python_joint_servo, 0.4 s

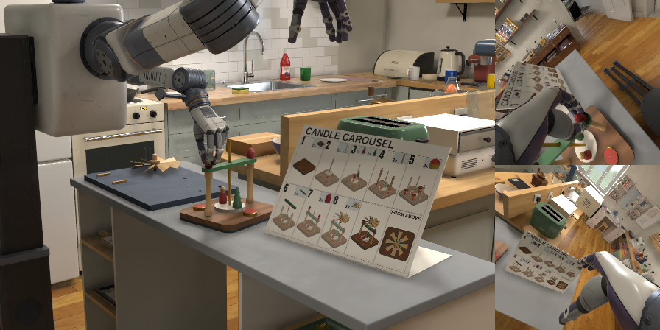R joints 23 101 13 119 99 -84 31, 410 -395 506, 0 0 -100, 100 0 0, 96, tips 15 -12 123, 21 106 124, 4 106 125, -13 107 122, -28 104 102. L joints 71 37 -88 116 81 -52 -15, 405 -1 178, 0 0 -100, 0 100 0, 14, tips 15 -34 124, 23 -62 125, 6 -64 125, -10 -42 57, -22 -41 51. Torso joints 842. Base. Camera -543 -1424 563, 59 78 -23, 80 -60 0
right.servo_j([0.400, 1.768, 0.233, 2.076, 1.731, -1.463, 0.543])
right.gripper.move(0.096)
right.move_thumb(0.015, -0.012, 0.123)
right.move_index(0.021, 0.106, 0.124)
right.move_middle(0.004, 0.106, 0.125)
right.move_ring(-0.013, 0.107, 0.122)
right.move_little(-0.028, 0.104, 0.102)
left.servo_j([1.238, 0.646, -1.534, 2.020, 1.407, -0.906, -0.254])
left.gripper.move(0.014)
left.move_thumb(0.015, -0.034, 0.124)
left.move_index(0.023, -0.062, 0.125)
left.move_middle(0.006, -0.064, 0.125)
left.move_ring(-0.010, -0.042, 0.057)
left.move_little(-0.022, -0.041, 0.051)
torso.move(0.842)
base.move(0.000, 0.000, 0.000)

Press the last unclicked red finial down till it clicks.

left.servo_j([1.228, 0.645, -1.538, 2.013, 1.400, -0.899, -0.261])
left.gripper.move(0.019)
left.move_thumb(0.015, -0.031, 0.124)
left.move_index(0.024, -0.066, 0.125)
left.move_middle(0.006, -0.067, 0.125)
left.move_ring(-0.010, -0.041, 0.057)
left.move_little(-0.021, -0.041, 0.052)
